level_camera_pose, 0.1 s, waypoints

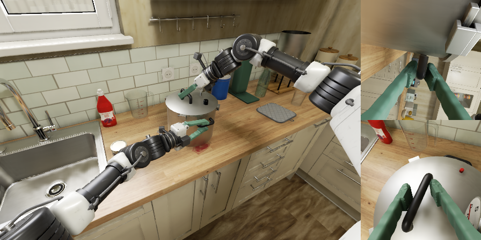R 20 353 698, -60 70 39, 55 0 84, 33. L 101 430 558, 79 7 61, 6 -100 4, 13. Camera 591, 0 59 81, 100 0 0
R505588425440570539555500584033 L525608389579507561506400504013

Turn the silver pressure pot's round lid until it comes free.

R506593423432571519528501596028 L524608390579507561506400504000
